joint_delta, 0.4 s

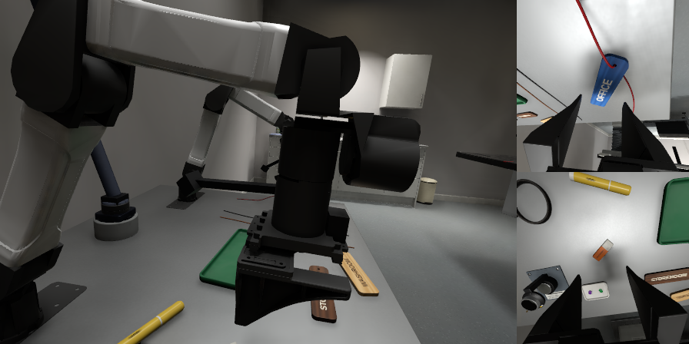R joints 1 27 72 83 91 1, 398 -296 117, -5 -1 -100, 1 100 -1, 75. L joints -12 17 101 47 68 -47, 435 347 54, 32 -31 -90, 63 78 -5, 68. Camera 435 -555 317, -13 97 -21, 99 15 6

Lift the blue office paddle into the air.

L484500511482468448500
